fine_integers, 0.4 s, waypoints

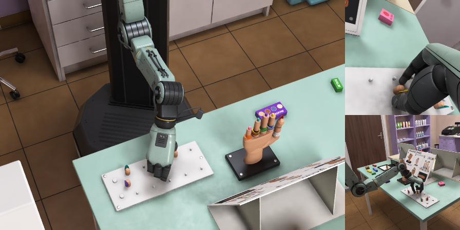R 618 231 31, 0 0 -100, 100 -8 0, 14, tips 19 33 149, 21 79 150, 8 53 90, -13 49 79. Base. Camera 1562 367 1562, -60 -8 -79, -14 99 1
61778,23135,3142,-23100,-21242,55,1417,1882,3279,14878,2059,7937,15049,820,5276,8952,-1339,4853,7940,0,0,0

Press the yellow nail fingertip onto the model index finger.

61782,23154,3191,-23101,-21251,27,512,1960,3869,14879,2122,7085,15056,817,5282,8968,-1341,4852,7949,1,0,0
